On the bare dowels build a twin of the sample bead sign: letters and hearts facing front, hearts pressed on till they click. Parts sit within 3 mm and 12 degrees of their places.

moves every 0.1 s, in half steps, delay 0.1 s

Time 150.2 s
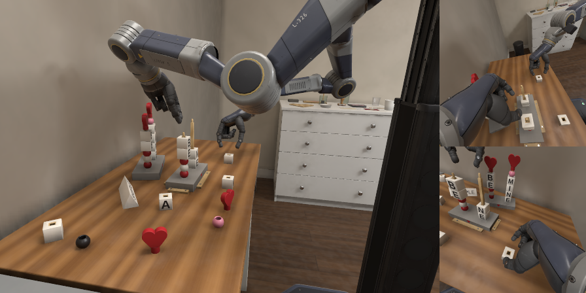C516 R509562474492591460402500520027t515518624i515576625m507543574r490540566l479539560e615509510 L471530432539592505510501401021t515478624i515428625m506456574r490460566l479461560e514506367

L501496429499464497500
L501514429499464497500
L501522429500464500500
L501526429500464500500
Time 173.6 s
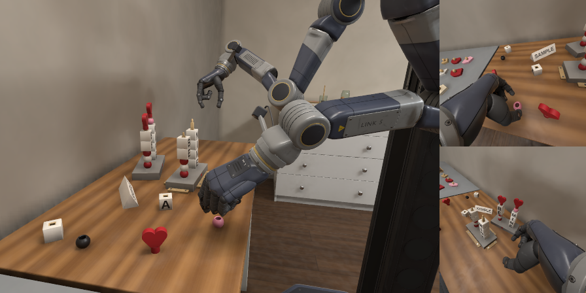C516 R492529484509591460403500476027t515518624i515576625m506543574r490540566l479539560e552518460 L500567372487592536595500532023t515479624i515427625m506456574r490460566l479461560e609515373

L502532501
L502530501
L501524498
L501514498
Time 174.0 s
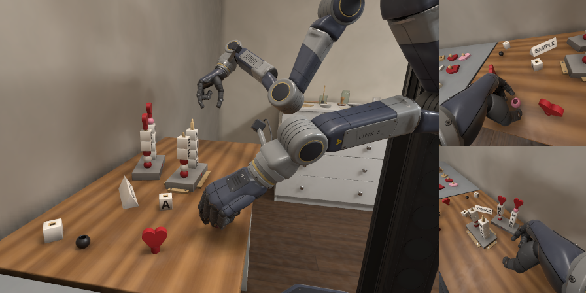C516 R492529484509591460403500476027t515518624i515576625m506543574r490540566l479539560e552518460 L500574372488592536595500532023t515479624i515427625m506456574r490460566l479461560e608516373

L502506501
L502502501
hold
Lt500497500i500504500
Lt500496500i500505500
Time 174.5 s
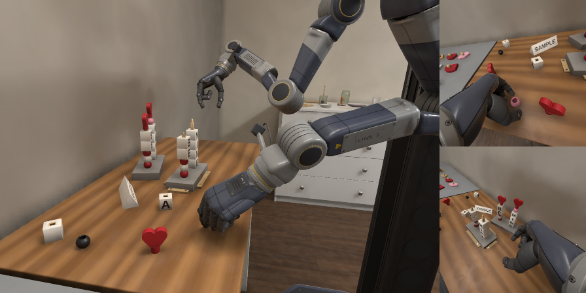C516 R492529484509591460403500476027t515518624i515576625m506543574r490540566l479539560e552518460 L500576372487592536595500532022t515479624i515427625m506456574r490460566l479461560e608516372

hold
Lt500496500i500505500
Li500505500
Lt500497500i500505500
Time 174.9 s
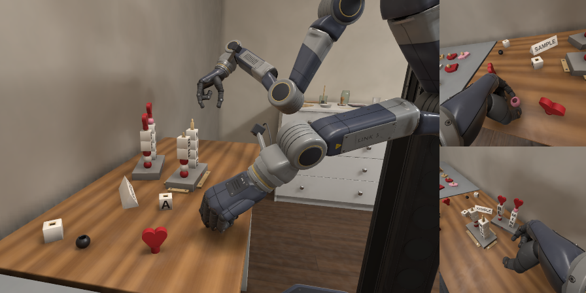C516 R492529484509591460403500476027t515518624i515576625m506543574r490540566l479539560e552518460 L500576372488592536595500532016t515476624i515432625m507456574r490460566l479461560e607516372

Lt499496500i500505500
Li500505500
Lt500498500i501504499
Lt500493498i501507497m500500497r500500498l500499498
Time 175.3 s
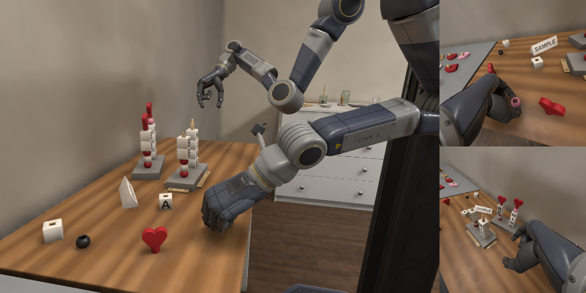C516 R492529484509591460403500476027t515518624i515576625m506543574r490540566l479539560e552518460 L500575372487592536595500532012t515474625i515437626m507456574r490460566l479461560e607516372

L503498499t500492498i501508497r500500497l501500497
L502486501t500494499i500504499m500500497r500500497
L500470504t501497499i500502499m500500497r500500497l500500497
L498450516m500500497r500500497
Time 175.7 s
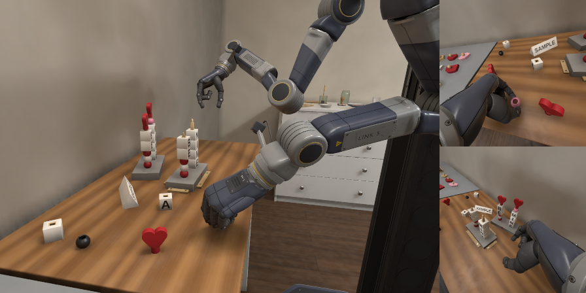C516 R492529484509591460403500476027t515518624i515576625m506543574r490540566l479539560e552518460 L500573373488592536595500532011t515473624i515438625m507456571r490460563l479461557e608516372

L491434533m500500497r500499498e499502491
L484432554i500503500l500499499e492506488
L481436572
L479438578
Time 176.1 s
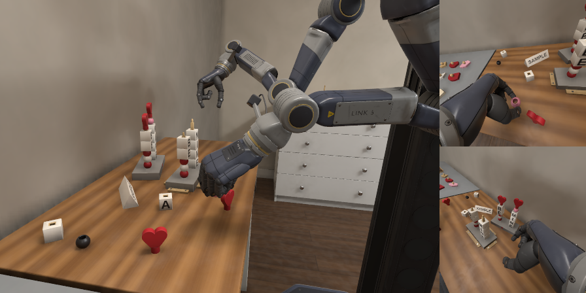C516 R492529484509591460403500476027t515518624i515576625m506543574r490540566l479539560e552518460 L497560382487592536595500532012t515474624i515437625m507456568r490459561l479460555e608516372

L478438582t500495499i501505498r500499499
L478438582t500494499i501506498m500500499r500499498l500499499
L478440582t501493499i501507498m500499498l500499498
L478440582t501492498m500500497r500499498
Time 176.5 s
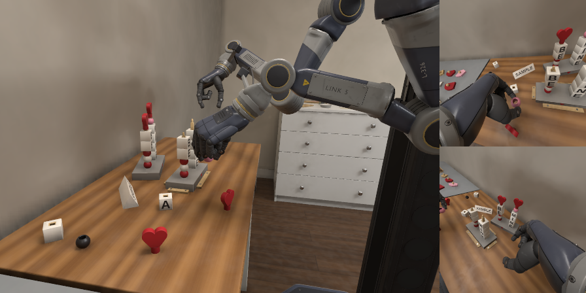C516 R492529484509591460403500476027t515518624i515576625m506543574r490540566l479539560e552518460 L492546400487592536595500532011t515473624i515438625m507456567r490458559l478459554e599521370

L478440582m500500497r500499498l500499498
L478440580t501492498i501507498m500500498
L478442580i501508498r499499498
L479452584
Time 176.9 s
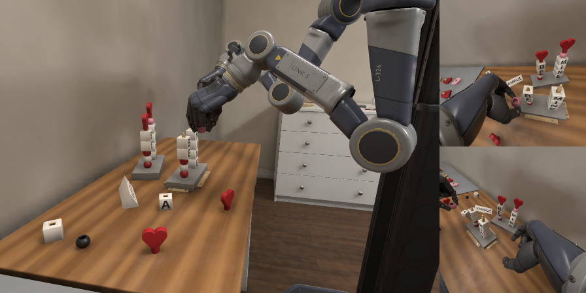C516 R492529484509591460403500476027t515518624i515576625m506543574r490540566l479539560e552518460 L487533418487592536595501532011t515473624i515438625m507456564r490457557l478458552e571528361

L477464588
L476476590
L479488584
L483496562
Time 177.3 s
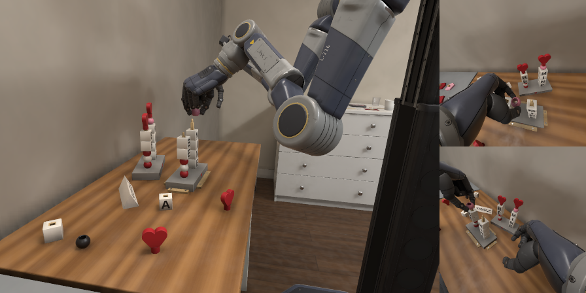C516 R492529484509591460403500476027t515518624i515576625m506543574r490540566l479539560e553518460 L482527437487593536595500532011t515473624i515438625m507456564r490457556l478458551e538522363

R503498499 L491498537
L496498516
L500498504t501495499i501505499
Lt500497499i500503499m500500501r500501502l501501501
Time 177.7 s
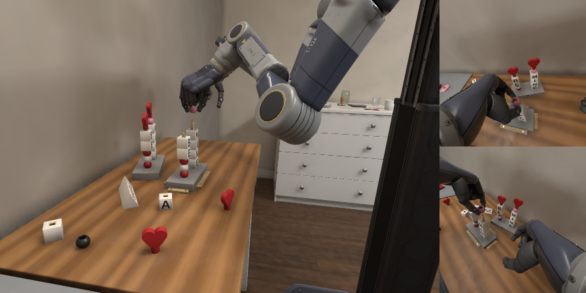C516 R492529484509591460403500476027t515518624i515576625m506543574r490540566l479539560e553518460 L480527445487592536595500532011t515473624i515438625m507456564r490457556l478458551e530518369

Lt500497500m500500503r500501503l501501502
Ll501501502
Lm499500503r500501502l500501502
hold
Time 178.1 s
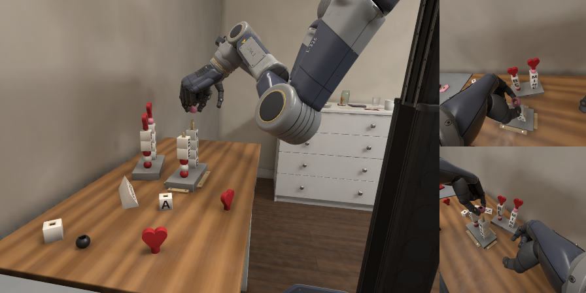C516 R492529484509591460403500476027t515518624i515576625m506543574r490540566l479539560e553518460 L480527445487592536595500532012t515473624i515437625m507456566r490458559l479459553e530518369

hold
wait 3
L500504496503500497500
L500510496506500496500
L498518495509500495500
